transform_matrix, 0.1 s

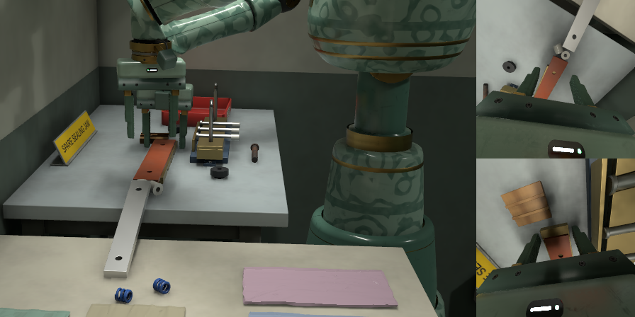R 428 -93 815, 1 -1 -100, -100 0 -1, 62. L 418 170 903, -1 0 -100, 98 21 -1, 60. Base. Camera 249 1390 1202, 2 -96 -27, -100 -2 3
right matrix: 0.003 -1.000 0.008 0.428 -1.000 -0.003 -0.006 -0.093 0.006 -0.008 -1.000 0.815; gripper: 0.062
left matrix: -0.213 0.977 -0.006 0.418 0.977 0.213 0.000 0.170 0.002 -0.006 -1.000 0.903; gripper: 0.060
base: 0.000 0.000 0.000

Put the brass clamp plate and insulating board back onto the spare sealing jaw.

right matrix: 0.003 -1.000 0.009 0.427 -1.000 -0.003 -0.006 -0.092 0.006 -0.009 -1.000 0.815
left matrix: -0.005 1.000 -0.004 0.427 1.000 0.005 -0.007 0.159 -0.007 -0.004 -1.000 0.881
